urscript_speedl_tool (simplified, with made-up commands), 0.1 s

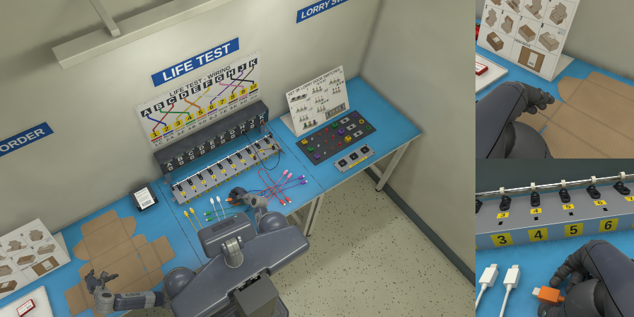R -125 1841 917, -64 76 -8, -12 0 99, 12, tips 15 28 124, 15 66 125, 6 44 74, -10 40 66, -21 39 59. L -696 1675 464, 10 77 63, 99 0 -15, 96, tips 15 12 123, 21 -106 124, 4 -106 125, -13 -107 122, -28 -104 102. Base. Camera 1855, -4 84 54, 100 5 0

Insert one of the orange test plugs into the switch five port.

right: speedl(in_tool([0.000, 0.000, 0.000, 0.00, 0.00, 0.00]), a=5)
right: rq_move(228)
right: set_thumb([0.002, 0.023, 0.001])
right: set_index([0.003, -0.030, -0.008])
right: set_middle([0.000, 0.000, 0.000])
right: set_ring([0.000, 0.000, 0.000])
right: set_little([0.000, 0.000, 0.000])
left: speedl(in_tool([0.000, 0.000, 0.000, 0.00, 0.00, 0.00]), a=5)
left: rq_move(0)
left: set_thumb([0.000, 0.000, 0.000])
left: set_index([0.000, 0.000, 0.000])
left: set_middle([0.000, 0.000, 0.000])
left: set_ring([0.000, 0.000, 0.000])
left: set_little([0.000, 0.000, 0.000])
set_base([0.000, 0.000, 0.00])
